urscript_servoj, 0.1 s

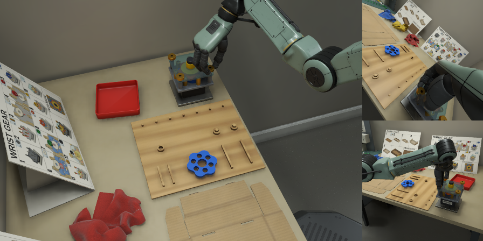R joints 21 33 77 38 -104 -75, 665 -93 968, 0 0 -100, 42 91 0, 17, tips 20 37 148, 30 74 149, 7 73 150, -13 51 68. Torso joints 720. Base. Camera 263 716 1786, 34 -53 -77, -85 -52 -2
servoj([0.3697, 0.5841, 1.3358, 0.6679, -1.8072, -1.3086])
rq_move(217)
set_thumb([0.020, 0.037, 0.148])
set_index([0.030, 0.074, 0.149])
set_middle([0.007, 0.073, 0.150])
set_ring([-0.013, 0.051, 0.068])
set_torso([0.720])
set_base([0.000, 0.000, 0.0000])

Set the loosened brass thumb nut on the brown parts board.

servoj([0.3679, 0.6105, 1.2999, 0.6763, -1.8398, -1.3662])
rq_move(250)
set_thumb([0.020, 0.061, 0.140])
set_index([0.029, 0.064, 0.146])
set_middle([0.007, 0.061, 0.144])
set_ring([-0.013, 0.051, 0.067])
set_base([0.000, 0.000, 0.0004])
